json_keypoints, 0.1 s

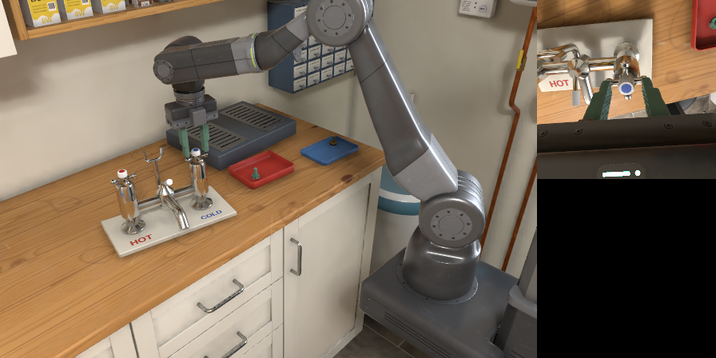R 605 221 175, 0 0 -100, -19 -98 0, 39. Camera -264 785 708, 63 -58 -52, -68 -73 -2
{"arm": {"points": [605.2, 221.1, 294.6, 610.6, 250.1, 174.6, 599.5, 192.3, 174.6]}}

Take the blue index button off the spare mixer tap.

{"arm": {"points": [605.1, 221.2, 294.7, 606.9, 231.1, 174.7, 603.1, 211.4, 174.7]}}
